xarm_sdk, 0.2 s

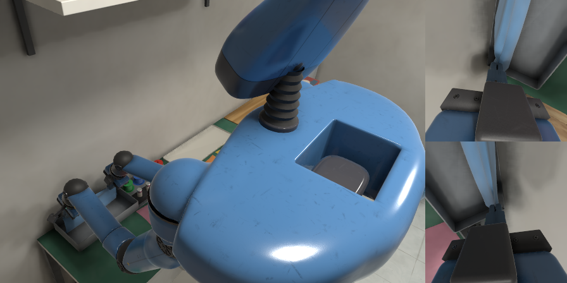R 703 -37 103, 47 -1 -88, 88 0 47, 3. L 703 164 104, 47 0 -88, -88 0 -47, 2. Base. Camera -189 536 1113, 46 -66 -60, -79 -61 7
right.set_servo_cartesian([703.4, -36.7, 102.9, 151.7, 0.3, 89.9])
right.set_gripper_position(24)
left.set_servo_cartesian([702.9, 164.0, 103.5, -151.7, 0.0, -89.9])
left.set_gripper_position(22)
base.move(0.0, 0.0, 0.0)

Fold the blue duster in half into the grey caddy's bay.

right.set_servo_cartesian([701.6, -36.6, 101.7, 152.1, 0.4, 89.9])
right.set_gripper_position(50)
left.set_servo_cartesian([700.4, 163.5, 101.1, -152.2, 0.0, -89.9])
left.set_gripper_position(4)
base.move(0.0, -0.1, 0.0)
